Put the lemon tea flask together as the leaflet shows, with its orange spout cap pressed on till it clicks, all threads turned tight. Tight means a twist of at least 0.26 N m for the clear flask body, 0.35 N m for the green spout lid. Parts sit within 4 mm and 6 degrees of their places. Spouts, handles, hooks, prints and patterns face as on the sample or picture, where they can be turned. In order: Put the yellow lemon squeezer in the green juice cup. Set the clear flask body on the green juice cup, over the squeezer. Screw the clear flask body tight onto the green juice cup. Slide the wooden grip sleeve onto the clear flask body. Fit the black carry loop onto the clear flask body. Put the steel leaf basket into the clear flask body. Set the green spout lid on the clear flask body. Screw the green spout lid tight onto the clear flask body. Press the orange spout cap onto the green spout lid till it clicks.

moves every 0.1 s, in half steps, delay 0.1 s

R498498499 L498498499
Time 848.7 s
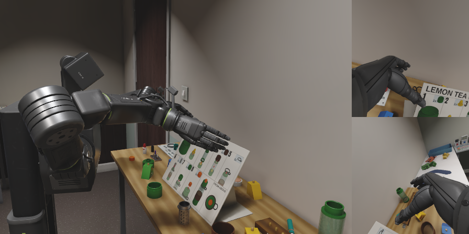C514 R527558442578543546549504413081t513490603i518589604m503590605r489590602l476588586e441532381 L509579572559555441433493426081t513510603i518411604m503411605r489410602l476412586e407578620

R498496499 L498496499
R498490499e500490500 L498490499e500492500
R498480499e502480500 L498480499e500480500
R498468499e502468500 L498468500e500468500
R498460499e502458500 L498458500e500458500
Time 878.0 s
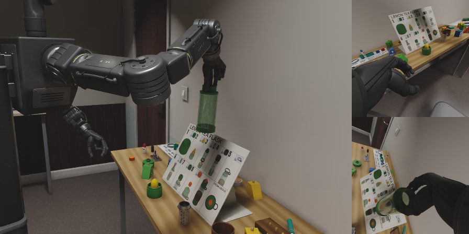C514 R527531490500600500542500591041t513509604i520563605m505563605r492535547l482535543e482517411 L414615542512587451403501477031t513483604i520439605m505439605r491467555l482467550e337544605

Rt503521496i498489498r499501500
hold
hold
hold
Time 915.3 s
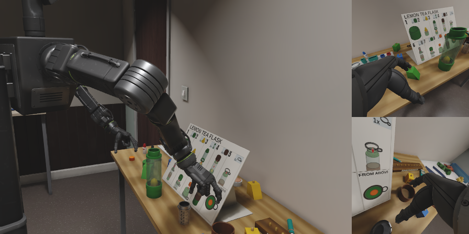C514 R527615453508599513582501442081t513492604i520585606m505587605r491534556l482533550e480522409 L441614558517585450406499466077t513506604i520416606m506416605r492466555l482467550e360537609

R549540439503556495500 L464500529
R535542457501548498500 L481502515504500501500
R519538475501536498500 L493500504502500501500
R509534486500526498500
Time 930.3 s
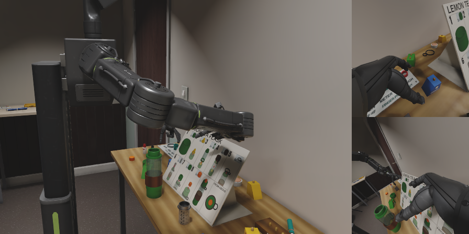C514 R526571486426549547553498585078t513493604i519581607m505586605r492534555l482533550e482532412 L499615591506587451401500487077t513506604i520416606m506416605r492466555l482467550e434531651

B519505474
B509503488
hold
hold
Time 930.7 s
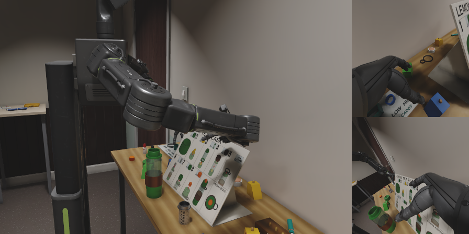C514 R530571481429549551558498581078t513493604i519581607m505586605r492534555l482533550e482532411 L509615588503587450400500494077t513506604i520416606m506416605r492466555l482467550e445531652

hold
hold
R504502501
hold
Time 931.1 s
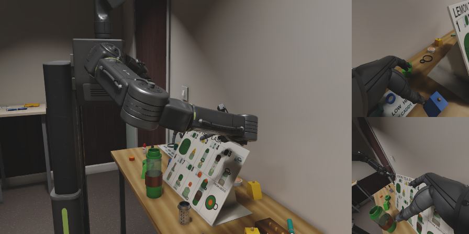C514 R529571481429549551558498581078t513493604i519581607m505586605r492534555l482533550e482532412 L509615588503587450400500494077t513506604i520416606m506416605r492466555l482467550e445531652

hold
hold
hold
Li499500500m499503500
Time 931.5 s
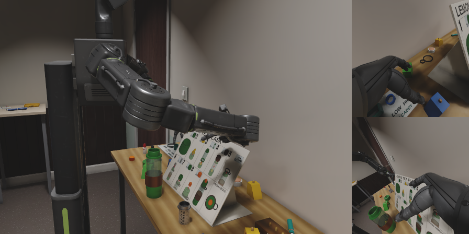C514 R529571481429549551558498581078t513493604i519581607m505586605r492534555l482533550e482532412 L509615588503587450400500494077t513506604i520416606m506416605r492466555l482467550e445531652

Lt500502500i497498499m498517496
Lt500504500i495496499m498538482
Lt500504499i494496498m500543463
Lt500503499m501528464
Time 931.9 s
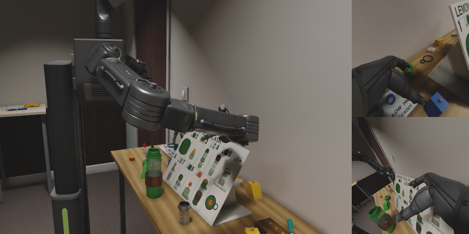C514 R530571481429549551558498581078t513493604i519581607m505586605r492534555l482533550e482532412 L509615588503587450400500494068t513509604i516412605m503444596r492466555l482467550e445531652

Lm501511477
hold
Lm501501495
hold
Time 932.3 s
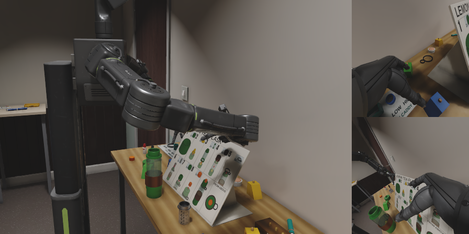C514 R529571481429549551558498581078t513493604i519581607m505586605r492534555l482533550e482532412 L509615588503587450400500494059t513510603i513415605m505463566r492466555l482467550e445531652

L500500500t500494501i499501500
L509504494504510499500t500490499i499506497
L521510485510522500500t500487495i500511491
L537516475516536500500t500486488i500510489
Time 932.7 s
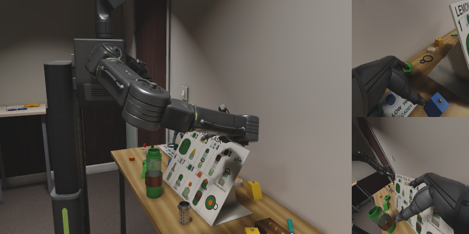C514 R529571481429549551558498581078t513493604i519581607m505586605r492534555l482533550e482532412 L510615588502587451400500497049t513503604i512420605m506463562r492466555l482467550e448531652

L548520468520544499500t500489488i500509488
L553522465524552496500t500495499i500503500l500500499
L555524464525554494500t500501499i500500499l500500499
L555522464526556490500t500498498i500500499l500500499
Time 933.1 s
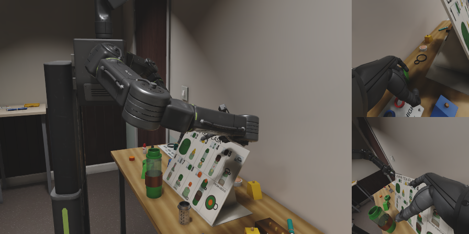C514 R530571481429549551558498581078t513493604i519581607m505586605r492534555l482533550e482532412 L518620582491593463403500524032t513491595i512430596m506463562r492466555l482467550e466528645

L555522464526556488500t500492496i501509496m500500499r500500499
L555524462524556488500t501484496i502516495m500500497r500500497l500500498
L555524462523554486500t500500498i500500498m500500501r500500501l500500501
L555524462521554485500t500505499
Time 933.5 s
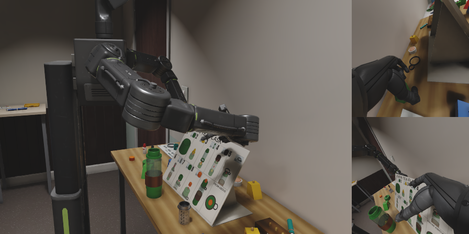C514 R529571481429549551558498581078t513493604i519581607m505586605r492534555l482533550e482532412 L528624577488597481416500555018t513482591i514440591m506463560r492466554l482467548e483525632

L553526463520554481500r500500502
L551526463518554479500
L549526464518554479500
L547524466514552480500
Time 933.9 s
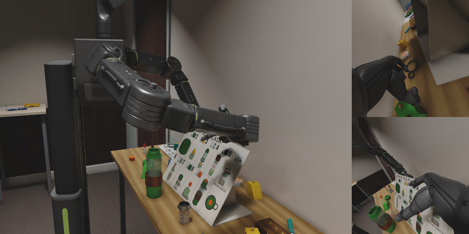C514 R530571481429549551558498581078t513493604i519581607m505586605r492534555l482533550e482532411 L538629570495600496439500579029t513489591i513432591m506463563r492466556l482467550e493528619

L544522469512548481500
L535518475508540482500
L528514481507534484500
L521510485503526487500
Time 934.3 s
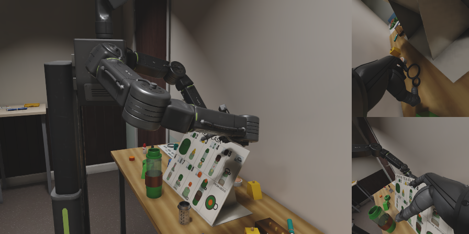C514 R530571481429549551558498581078t513493604i519581607m505586605r492534555l482533550e482532411 L546633565506600503464500593029t513489591i513432591m506463563r492466556l482467550e496533611

L514508490502518491500
L509504494501510494500
hold
hold
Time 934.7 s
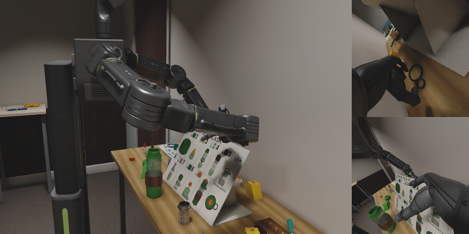C514 R530571481429549551558498581078t513493604i519581607m505586605r492534555l482533550e482532411 L549635563511599503474500597029t513489591i513432591m506463563r492466556l482467550e496536608

hold
hold
hold
L499498502
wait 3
L497516505
L497532505
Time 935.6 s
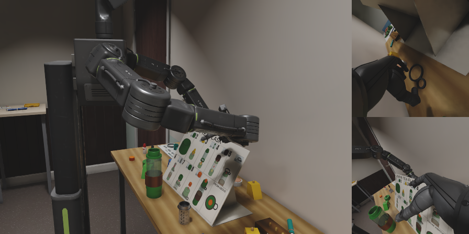C514 R530571481429549551558498581078t513493604i519581607m505586605r492534555l482533550e482532411 L549635563512599503474500597029t513489591i513432591m506463563r492466556l482467550e496537608

L499544504
L501544504
L501538504
L500532502
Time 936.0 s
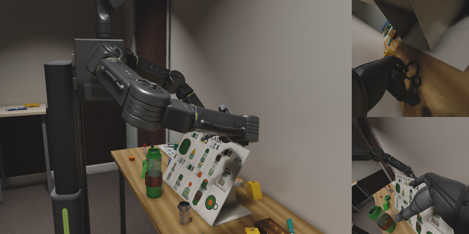C514 R530571481429549551558498581078t513493604i519581607m505586605r492534555l482533550e482532411 L550642564511599503474500597029t513489591i513432591m506463563r492466556l482467550e494545604

hold
L499508502
hold
hold
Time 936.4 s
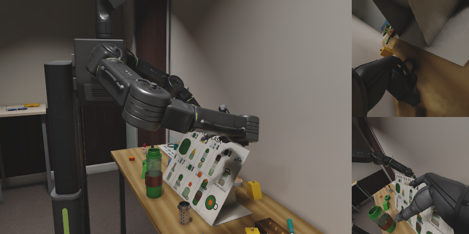C514 R530571481429549551558498581078t513493604i519581607m505586605r492534555l482533550e482532411 L550646564511599503474500597029t513489591i513432591m506463563r492466556l482467550e493548602

hold
L496498501
hold
L496500501
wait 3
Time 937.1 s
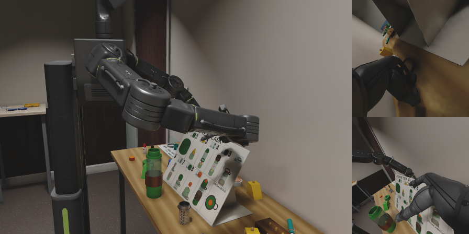C514 R530571481429549551558498581078t513493604i519581607m505586605r492534555l482533550e482532411 L550646564512599503474500597029t513489591i513432591m506463563r492466556l482467550e493548602

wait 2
Lt501495500i501505500
hold
Lt500495500
Lt500497500i500505500
Li500505500
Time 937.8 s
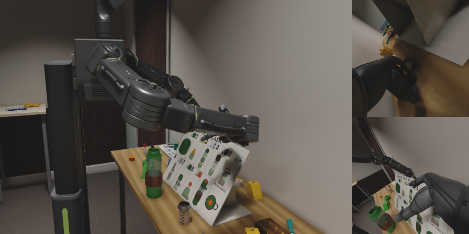C514 R530571481429549551558498581078t513493604i519581607m505586605r492534555l482533550e482532411 L550646564512599503474500597022t514485591i514437591m506463563r492466556l482467550e493548602

Li500505500
Lt500499500i500505500
Lt500497500i500505500
Lt500499500i500501500
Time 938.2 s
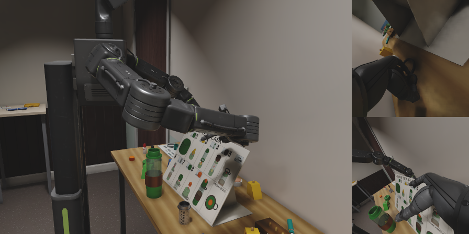C514 R530571481429549551558498581078t513493604i519581607m505586605r492534555l482533550e482532411 L550646564512599503474500597018t514483591i514442592m506463563r492466556l482467550e493548602

Lt500497499i500503499m500500499r500500499l500500499
Lt501495498i501505497m500500497r500500497l501500498
hold
Lt500494498i501508497m500500497l501500498
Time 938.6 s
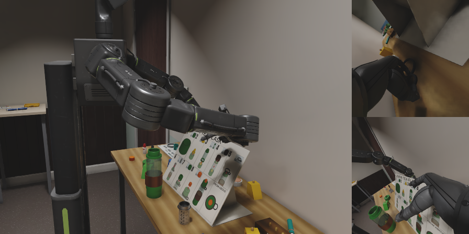C514 R530571481429549551558498581078t513493604i519581607m505586605r492534555l482533550e482532411 L550646564512599503474500597017t514482591i514442592m506463561r492466554l482467549e493548602

Lt500493498m500500497r500500498l500500498
Li502510497r500500498l500500498
Lt500492498i502510496m500500497r500500498l500500498
hold
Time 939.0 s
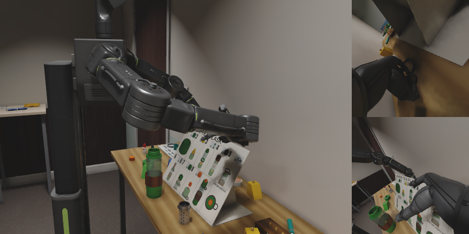C514 R530571481429549551558498581078t513493604i519581607m505586605r492534555l482533550e482532411 L550646564512599503474500597017t514482591i514442592m506463558r492466551l482467547e493548602

Lt500491497i502511495m500500497r500500498l500499498
L499494502
L499486502
L497474503m500499498r500499498l500499498
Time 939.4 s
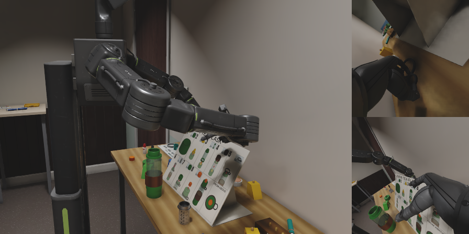C514 R530571481429549551558498581078t513493604i519581607m505586605r492534555l482533550e482532411 L550645564511599503474500597017t514482591i515442592m506463555r492466549l482466545e493547602

L497462503
L495442505t500493497i501509496
L493420514t499495498i500506497m500500499r499499499l500499499
L484404526t499496498
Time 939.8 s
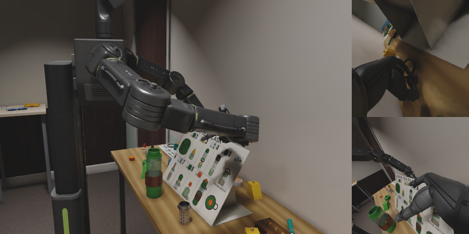C514 R530571481429549551558498581078t513493604i519581607m505586605r492534555l482533550e482532411 L550638565512599503474500597017t514482591i515442592m506462553r492465548l482465543e495538608

L472396548500502500500t500495498i501507497
L457408570t500494498i501508497r500499500
L442432592t500493498i501509497
L426458602499506502500t500492497i502510496
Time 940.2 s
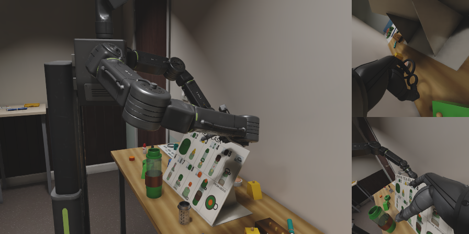C514 R530571481429548551558498581078t513493604i519581607m505586605r492534555l482533550e482532411 L545622573513599504475500597017t514482591i514442592m506462553r491464547l482465542e492522622

L411476601499514502500t500491497e427478591
L398488592499522502500e418494587
L387494578500532500500e407506584
L378496568500538500500e399514577
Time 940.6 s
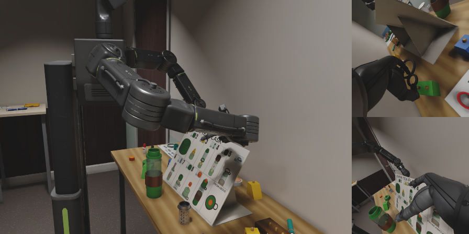C514 R530571481429549551558498581078t513493604i519581607m505586605r492534555l482533550e482532411 L530617590513599502483500599017t514482591i514442592m506462552r492464547l482465542e478519638

L375498563500542500500e397518568
L373500561500544502500e396520557
L372502559500544502500e394522548
L370502560500544502500e394520539
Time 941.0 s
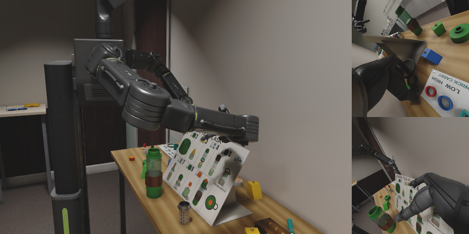C514 R529571481429549551558498581078t513493604i519581607m505586605r492534555l482533550e482532412 L509617600513599498508501600017t514482591i515442592m506462552r492464547l482465542e459522649

L371502561502544501500e401510532
L371500561502544501500e409496526
L372500559500544502500e412494519
L372500557500546502500e415492514
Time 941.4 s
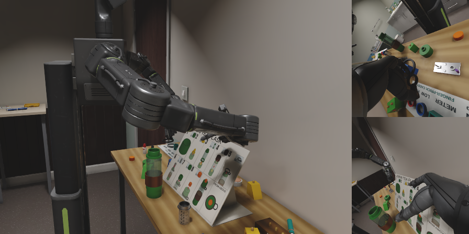C514 R529571481429549551558498581078t513493604i519581607m505586605r492534555l482533550e482532412 L487617610513599496533500594017t514482591i515442592m506462552r492464547l482465542e442522655

L372502557500546502500
L372502559500546502500
L372500557500544502500
L372506557500546502500
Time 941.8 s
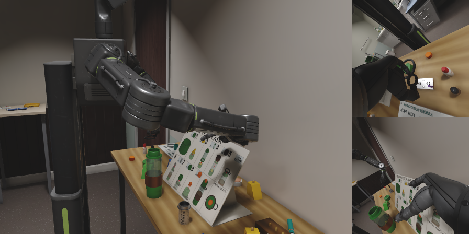C514 R529571481429549551558498581078t513493604i519581607m505586605r492534555l482533550e482532412 L466617620511599492557500582017t514482591i515442592m506462552r492464547l482465542e427519656

L376518556500548502500
L390540549500550502500
L417566538502550501500
L446582525502546501500
